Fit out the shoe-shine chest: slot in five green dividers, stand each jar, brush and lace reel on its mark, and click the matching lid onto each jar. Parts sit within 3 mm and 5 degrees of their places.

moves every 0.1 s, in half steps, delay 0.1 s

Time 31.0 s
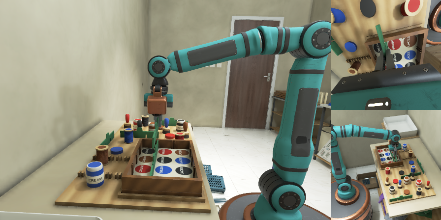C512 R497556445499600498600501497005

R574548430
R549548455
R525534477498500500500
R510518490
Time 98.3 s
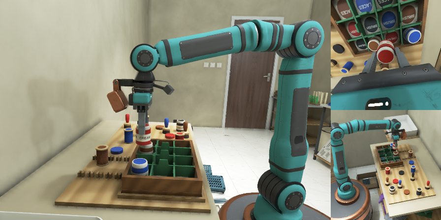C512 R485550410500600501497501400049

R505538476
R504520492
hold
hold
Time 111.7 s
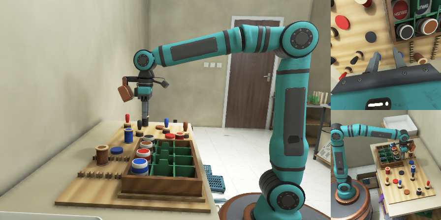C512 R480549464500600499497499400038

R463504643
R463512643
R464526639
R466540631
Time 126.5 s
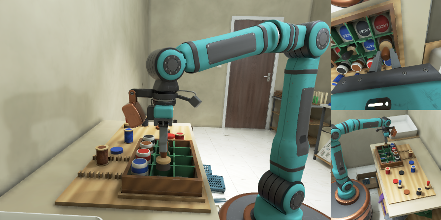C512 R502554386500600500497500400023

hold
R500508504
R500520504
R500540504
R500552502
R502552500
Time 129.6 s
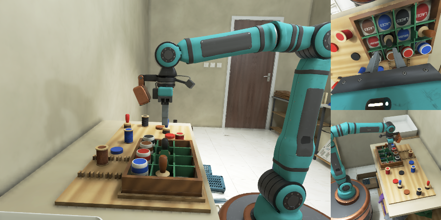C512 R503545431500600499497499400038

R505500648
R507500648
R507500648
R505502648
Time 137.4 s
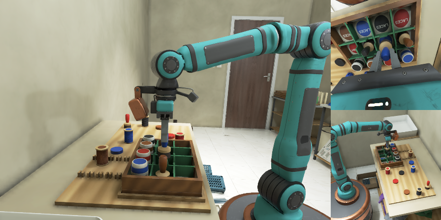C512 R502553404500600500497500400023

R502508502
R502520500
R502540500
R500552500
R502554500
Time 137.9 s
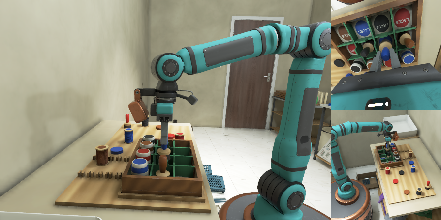C512 R502556404500600500497500400023

R502546502
R502530500
R502518502
R500508500
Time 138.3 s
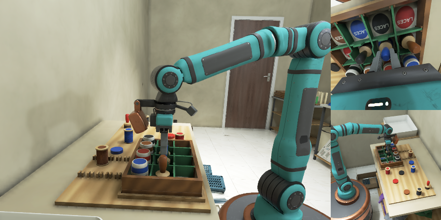C512 R502564404500600500497500400023

hold
hold
hold
R502498500500500500511
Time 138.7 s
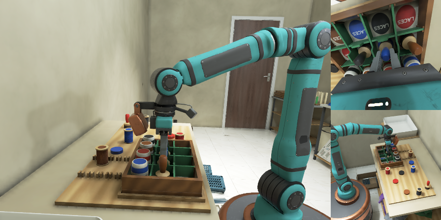C512 R502566404500600500497500400023

hold
hold
hold
R502494502
R502472502
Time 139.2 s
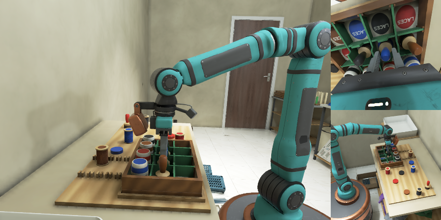C512 R502566404500600500497500400034

R502444504
R496410512
R491392526
R478402559
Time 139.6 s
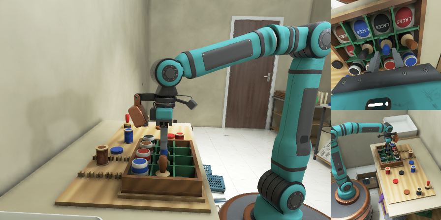C512 R502557405500600500497500400034

R465428591500500500504
R454460617
R448482630
R446494634
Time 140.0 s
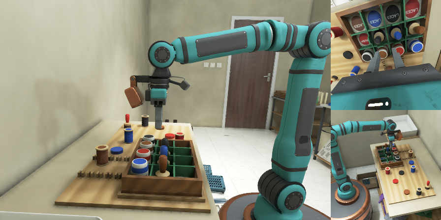C512 R496546419500600499497499400034

R446498636
R446500636
R446498638
R446500636
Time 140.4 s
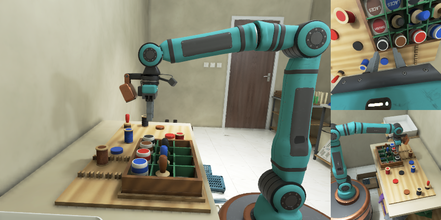C512 R486545443500600499497499400038

R446500636
R446500636
R446500636
R446500636
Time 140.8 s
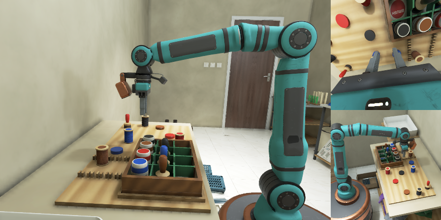C512 R477545465500600499497499400038

R446500636
R446500636
R446500636
R446502634
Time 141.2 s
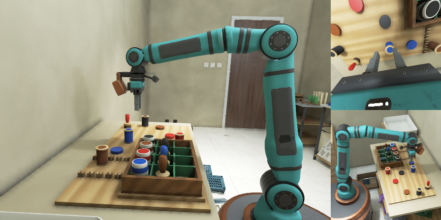C512 R468545487500600499497499400038

R446504634
R446508634
R448512632
R448516632
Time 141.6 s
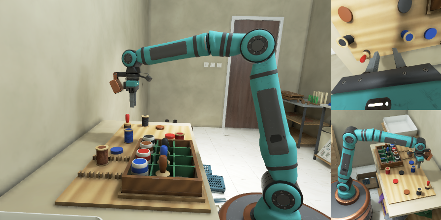C512 R459547508500600499497499400038

R448522630
R450536626
R454550615
R467556585
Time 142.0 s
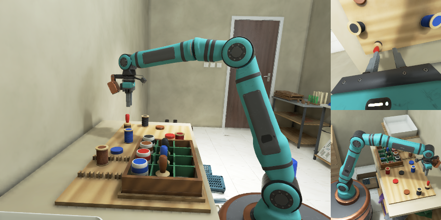C512 R451551527500600499497499400038

R480552555
R493534524
hold
hold
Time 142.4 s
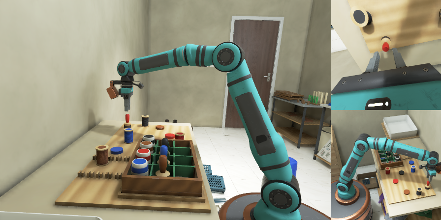C512 R448559536500600500497500400038

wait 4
R502496496
hold
hold
hold
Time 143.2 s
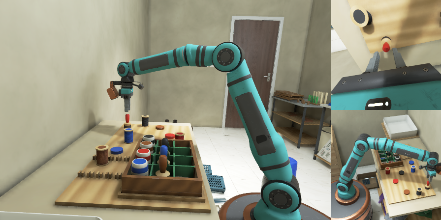C512 R448559536500600500497500400038

hold
R502514498
R500532498
R500552498
R500558498
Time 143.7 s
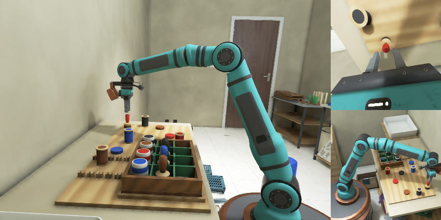C512 R447562536500600500497500400038

R502548498
R502532498
R504516498
hold
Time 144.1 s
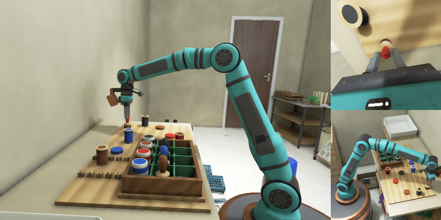C512 R447570536500600500497500400038

hold
R502496500500500500479
hold
hold
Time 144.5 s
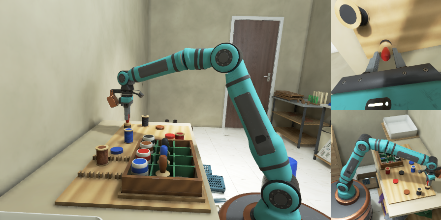C512 R447571536500600500497500400026

hold
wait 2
R502470496
R504442492
R515410476
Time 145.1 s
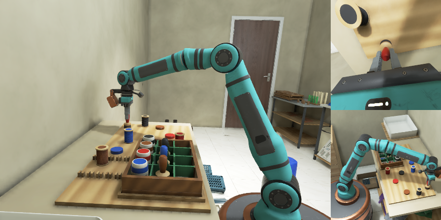C512 R447571536500600500497500400023

R529394455
R544396429
R555408408
R565428390
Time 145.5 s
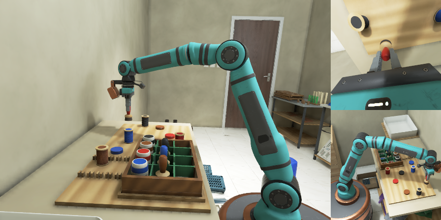C512 R451556530500600500497500400023

R570446382
R572460378
R574470376
R576480374
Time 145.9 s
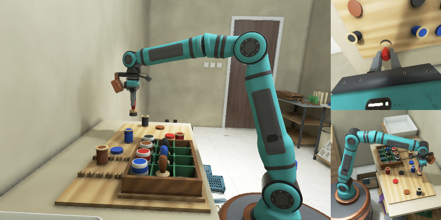C512 R461546512500600500497500400023

R578486372
R578490372
R576492372
R576496372
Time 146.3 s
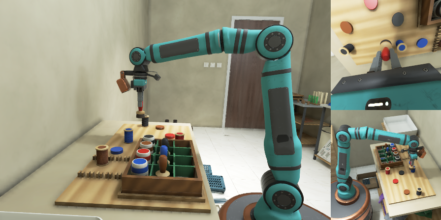C512 R473544492500600500497500400023

R576496372
R578498372
R578496372
R578498372
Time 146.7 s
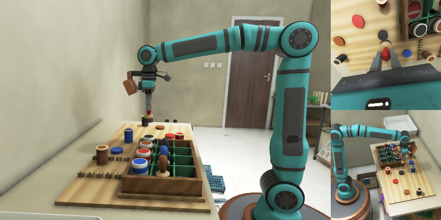C512 R487544469500600500497500400023

R576500374
R572518378
R567536388
R550550418
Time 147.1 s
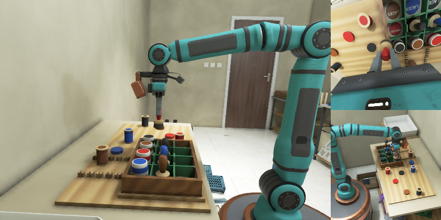C512 R497544451500600501497501400023

R531552451
R513538480
hold
R502506498
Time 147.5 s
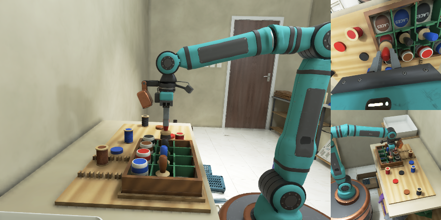C512 R503553441500600500497500400023

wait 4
R502498502
hold
hold
hold
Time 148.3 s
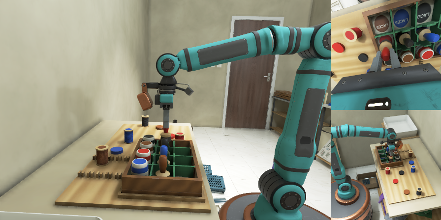C512 R503553441500600500497500400023

R500510500
R500522500
R500542500
R502552500
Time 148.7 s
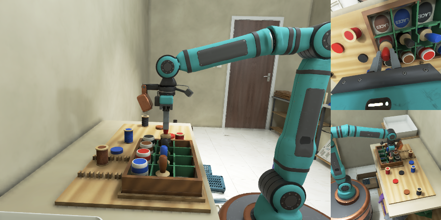C512 R503556441500600500497500400023

R504554500
R502544500
R502530500
R502518500
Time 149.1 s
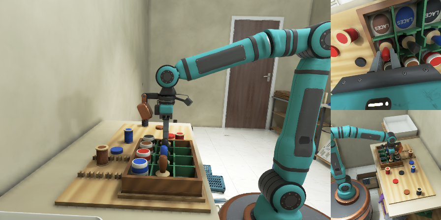C512 R503564441500600500497500400023

R502508500
hold
hold
R502500500500500500511
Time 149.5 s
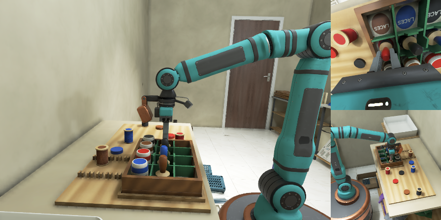C512 R503566441500600500497500400023

hold
hold
hold
R502492500
R502472500
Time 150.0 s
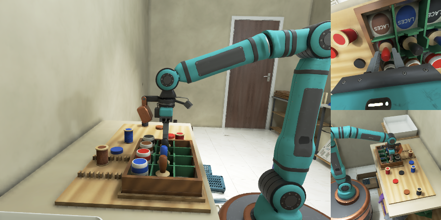C512 R503566441500600500497500400034

R502446502
R508414510
R515398526
R534416555
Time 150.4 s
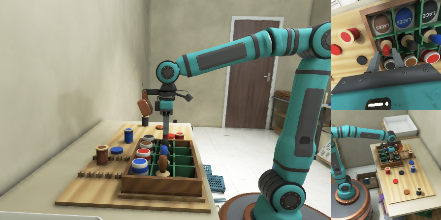C512 R504555442500600500497500400034

R551448587500500500526
R565484608
R569510614
R561546602
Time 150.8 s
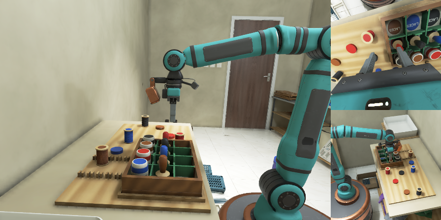C512 R511549455500600499497499400060

R551574584
R534584555
R519574531
R508546512
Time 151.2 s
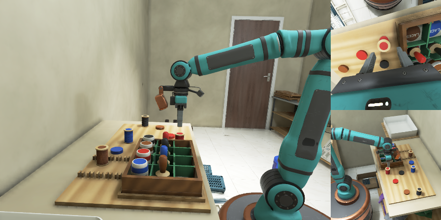C512 R519561468500600499497499400060

R504522504
hold
hold
hold
R500514500
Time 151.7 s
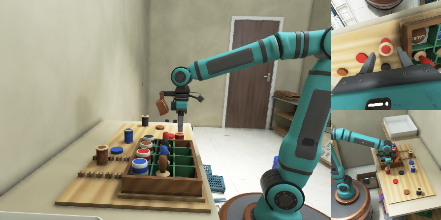C512 R519564469500600500497500400060

R500532500
R500548500
R502552498
R502542498
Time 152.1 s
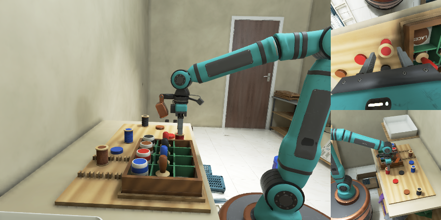C512 R519568469500600500497500400060

R502530498
R502514500
R502506500
hold
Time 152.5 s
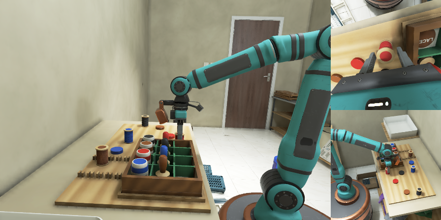C512 R519575468500600500497500400060

R502498500500500500479
hold
hold
hold
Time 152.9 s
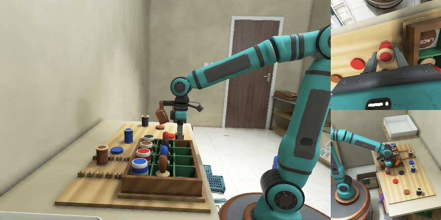C512 R519575469500600500497500400045

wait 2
R502472498
R502446496
R501412482
R501392464
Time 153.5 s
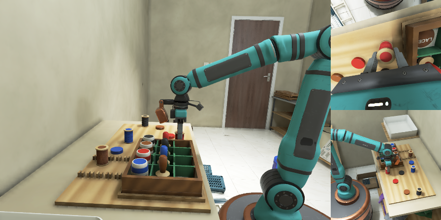C512 R519572468500600500497500400045

R500392434
R499402410
R501426388
R500446374
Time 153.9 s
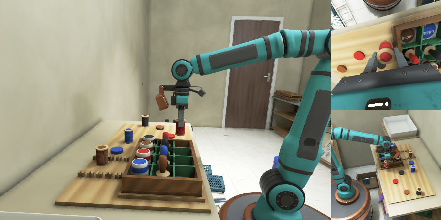C512 R519555460500600500497500400045

R500466364
R500480360
R500490358
R500496358
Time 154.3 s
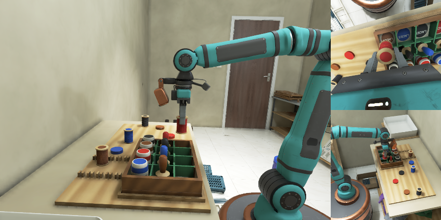C512 R519548439500600501497501400045

R502500356
R502504356
R502508356
R500514358
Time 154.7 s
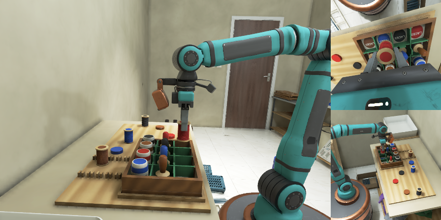C512 R519548417500600501497501400045

R500524360
R500534368
R501542396
R500542430
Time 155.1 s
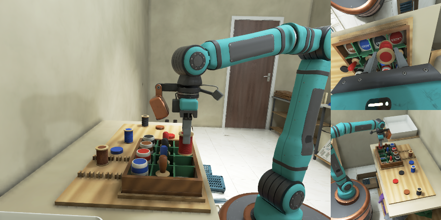C512 R518552392500600501497501400045

R501532464
hold
hold
hold
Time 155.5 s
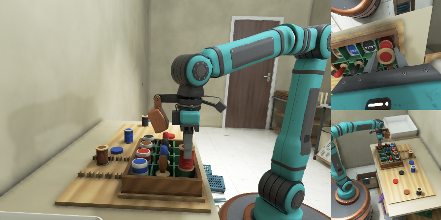C512 R518557385500600500497500400045

hold
hold
R502510502
R502522502
R502540502
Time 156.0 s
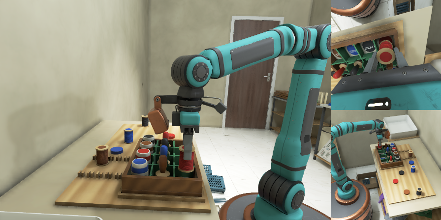C512 R518558385500600500497500400045

R502552502
R502552502
R502544502
R502530500
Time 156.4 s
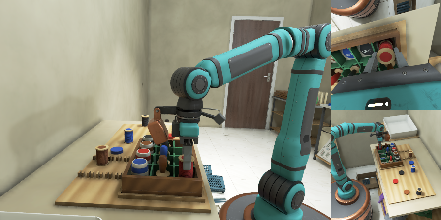C512 R518567385501600500497500400045

R500518500
hold
hold
R502500502
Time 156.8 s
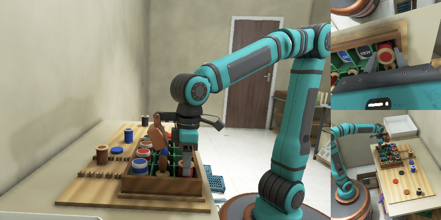C512 R518569385500600500497500400045

hold
hold
R502500502500500500512
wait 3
R502484500
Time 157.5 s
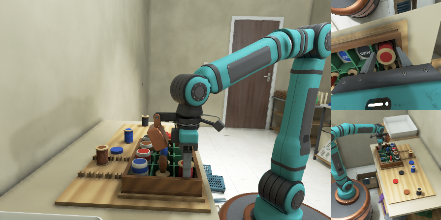C512 R518570385500600500497500400057

R502460500
R494430504
R478406513
R453404527
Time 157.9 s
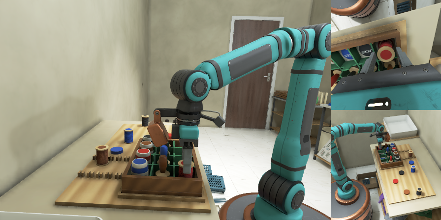C512 R518563386500600500497500400057

R423424540
R400452553500500500504
R386476561
R380490566
